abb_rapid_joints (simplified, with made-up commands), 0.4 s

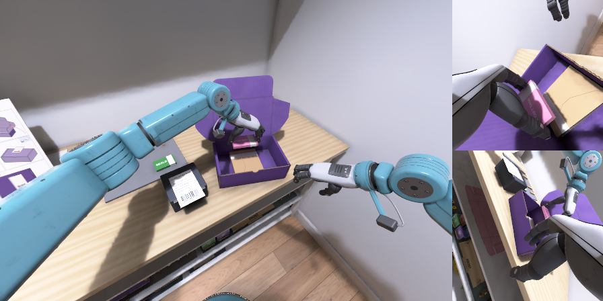R joints 12 59 -8 131 66 -60 -22, 431 -246 903, 27 -1 -96, 52 84 14, 60, tips 15 9 125, 21 84 126, 4 84 126. L joints 81 3 -67 59 73 -61 -35, 607 -68 920, 20 3 -98, -18 98 -1, 88, tips 15 7 124, 21 -98 127, 4 -94 125. Torso joints 270. Base. Head 0 46. Camera 164 0 1325, 70 0 -72, 0 -100 0
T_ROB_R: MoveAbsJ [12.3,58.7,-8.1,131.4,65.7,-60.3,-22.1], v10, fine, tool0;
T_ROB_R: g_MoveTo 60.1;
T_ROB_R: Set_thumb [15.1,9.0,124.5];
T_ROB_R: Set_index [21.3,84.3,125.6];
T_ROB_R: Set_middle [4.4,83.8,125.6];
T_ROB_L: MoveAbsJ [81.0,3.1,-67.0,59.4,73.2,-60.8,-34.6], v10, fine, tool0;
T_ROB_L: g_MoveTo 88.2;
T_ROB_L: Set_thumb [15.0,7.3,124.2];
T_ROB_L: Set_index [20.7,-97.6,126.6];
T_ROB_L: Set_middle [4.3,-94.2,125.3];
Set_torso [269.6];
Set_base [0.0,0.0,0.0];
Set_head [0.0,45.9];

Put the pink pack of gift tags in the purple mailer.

T_ROB_R: MoveAbsJ [12.2,58.7,-8.0,131.3,65.9,-60.2,-22.3], v10, fine, tool0;
T_ROB_R: g_MoveTo 59.8;
T_ROB_R: Set_thumb [15.3,8.9,124.5];
T_ROB_R: Set_index [21.2,83.9,125.6];
T_ROB_R: Set_middle [4.4,84.0,125.7];
T_ROB_L: MoveAbsJ [81.2,0.9,-67.1,56.9,72.7,-59.9,-35.2], v30, fine, tool0;
T_ROB_L: g_MoveTo 73.6;
T_ROB_L: Set_thumb [15.6,-0.7,126.4];
T_ROB_L: Set_index [20.7,-98.1,126.3];
T_ROB_L: Set_middle [4.4,-90.3,125.1];
Set_base [-0.1,0.0,0.0];
